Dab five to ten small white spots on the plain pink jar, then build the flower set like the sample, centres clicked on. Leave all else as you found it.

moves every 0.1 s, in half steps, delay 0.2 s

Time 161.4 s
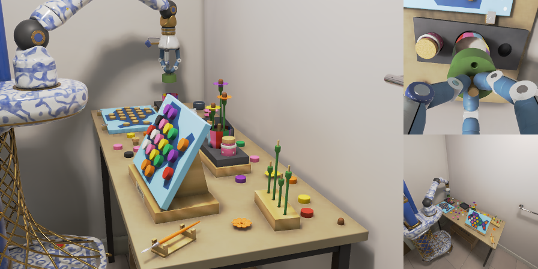C517 R468586756500600501515499599006t500491646i511506646m490506646e412492704

R500506500
hold
hold
R502514500t501513493i479490486m520489485
R502528500
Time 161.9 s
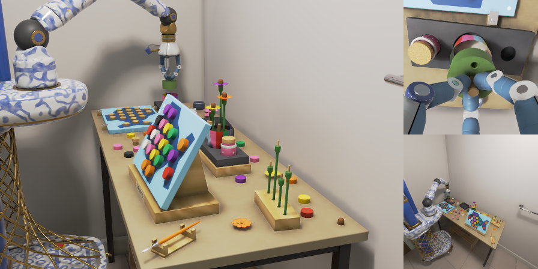C517 R468591757500600502515498599006t500491646i511506646m490506646e413495705

R504528499
R502520500
R500518498
R500518500
R500522500
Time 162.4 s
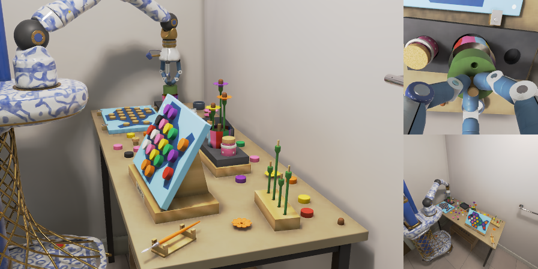C517 R468598756500600502514498599006t500491646i511506646m490506646e415498706

R500528500
R500534500
R500536500
R500532500
R500522500
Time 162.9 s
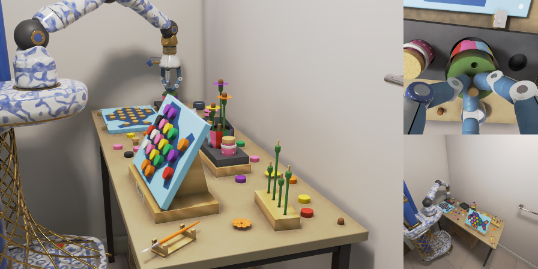C517 R469605757500600502514498599006t500491646i511506646m490506646e416502708

R500510500
hold
hold
hold
hold
